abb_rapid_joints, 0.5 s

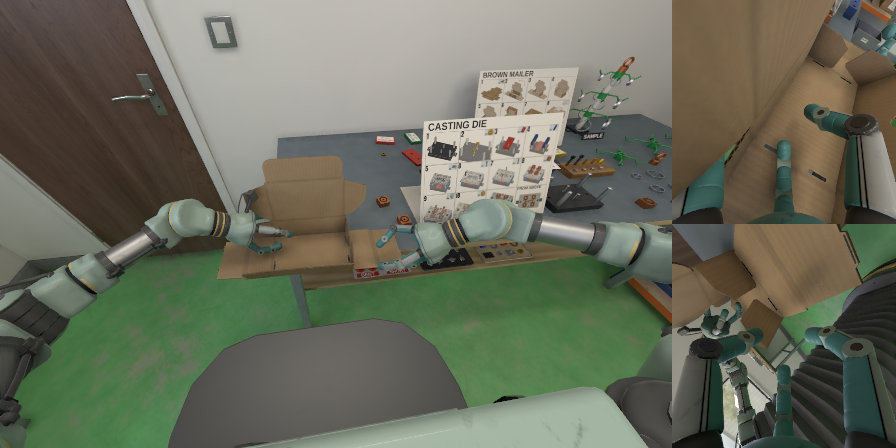R joints 65 70 -86 118 -76 42 -5, 410 -181 67, 14 78 -62, -91 -14 -38, 54, tips 0 -35 147, 31 17 147, -31 18 147. L joints 55 43 -67 93 -94 53 -101, 543 80 41, 19 -78 -59, -54 -59 60, 53, tips 0 34 147, 30 -17 146, -30 -17 147. Torso joints 326. Base. Head -8 48. Camera 98 -13 559, 66 -9 -74, -14 -99 0
T_ROB_R: MoveAbsJ [64.6,69.6,-85.8,117.6,-76.5,42.4,-5.3], vmax, fine, tool0;
T_ROB_R: g_MoveTo 54.2;
T_ROB_R: Set_thumb [0.0,-35.0,146.6];
T_ROB_R: Set_index [30.5,17.5,146.7];
T_ROB_R: Set_middle [-30.5,17.5,146.8];
T_ROB_L: MoveAbsJ [55.2,42.7,-66.7,93.2,-94.0,53.5,-101.2], vmax, fine, tool0;
T_ROB_L: g_MoveTo 53.1;
T_ROB_L: Set_thumb [0.0,34.5,146.5];
T_ROB_L: Set_index [30.3,-17.5,146.5];
T_ROB_L: Set_middle [-29.6,-17.2,147.0];
Set_torso [326.0];
Set_base [0.0,0.0,0.0];
Set_head [-8.0,47.9];

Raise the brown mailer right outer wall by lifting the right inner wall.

T_ROB_R: MoveAbsJ [55.2,66.1,-83.0,105.2,-65.6,42.9,-27.5], vmax, fine, tool0;
T_ROB_R: g_MoveTo 54.1;
T_ROB_R: Set_thumb [0.0,-35.1,146.6];
T_ROB_R: Set_index [30.7,17.7,147.0];
T_ROB_R: Set_middle [-30.9,17.3,146.9];
T_ROB_L: MoveAbsJ [53.0,42.3,-66.4,91.7,-93.0,52.0,-104.8], vmax, fine, tool0;
T_ROB_L: g_MoveTo 79.9;
T_ROB_L: Set_thumb [0.0,34.7,146.6];
T_ROB_L: Set_index [27.2,-12.2,144.6];
T_ROB_L: Set_middle [-59.6,-53.3,142.0];
Set_base [0.2,0.0,0.0];
